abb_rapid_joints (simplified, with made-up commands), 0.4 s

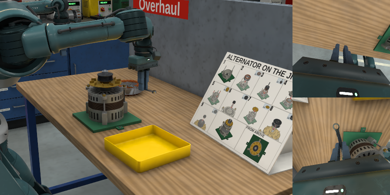R joints 99 17 -106 80 -79 79 -49, 510 -56 138, -1 0 -100, -94 -33 1, 9. L joints 127 89 -117 123 -84 97 -142, 331 388 198, 0 0 -100, 7 -100 0, 14. Torso joints 404. Base. Camera -105 -1289 547, 43 85 -31, 89 -45 1
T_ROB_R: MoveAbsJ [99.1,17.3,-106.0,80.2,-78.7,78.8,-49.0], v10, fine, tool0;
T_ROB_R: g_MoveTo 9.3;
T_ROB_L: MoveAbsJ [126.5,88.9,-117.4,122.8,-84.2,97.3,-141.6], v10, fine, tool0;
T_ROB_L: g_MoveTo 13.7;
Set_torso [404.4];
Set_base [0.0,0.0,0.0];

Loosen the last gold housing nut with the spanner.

T_ROB_R: MoveAbsJ [99.0,16.2,-105.8,80.7,-78.9,78.7,-47.9], v30, fine, tool0;
T_ROB_R: g_MoveTo 0.0;
Set_base [-0.1,0.0,0.0];
